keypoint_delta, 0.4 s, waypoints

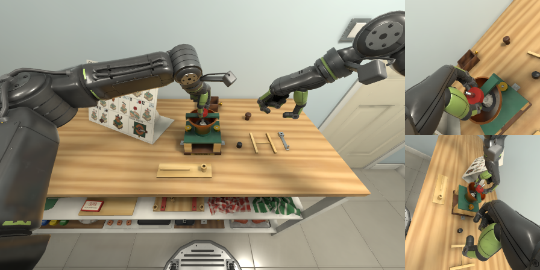R 210 255 325, 0 100 0, -90 1 43, 19, tips 17 23 106, 17 71 108, 6 44 74, -10 40 66, -22 39 59. L 1 315 431, -1 100 0, -26 0 -97, 31, tips 15 -23 124, 24 -69 126, 6 -69 125, -10 -43 56, -22 -42 51. Base. Head 0 46. Camera 497, 0 72 70, 100 0 0

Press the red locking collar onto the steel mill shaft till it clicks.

R500500500504500499496500502t500500500i500500500m500500500r500500500l500500500 L500502500503500514495500485t503473492i498513497m499513495r500500500l500500500 B500500500 E500500
